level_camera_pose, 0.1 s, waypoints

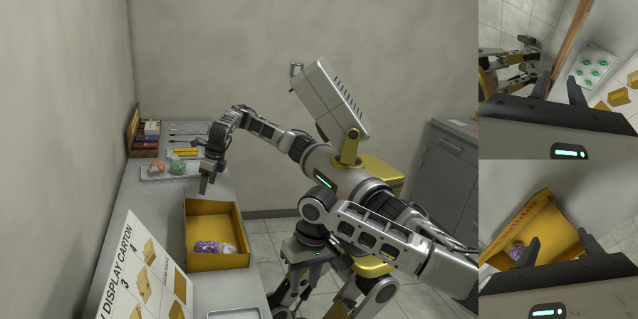R -82 585 986, -17 98 3, 31 2 95, 74. L 170 551 526, 1 100 0, -94 1 -35, 36. Base. Camera 733, 2 44 90, 100 -5 0
R479646496483598503531502595074 L542638382501600500406501465036 B500500500

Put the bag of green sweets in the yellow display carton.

R477646505483598505539502592078 L542638382502600501406502465036
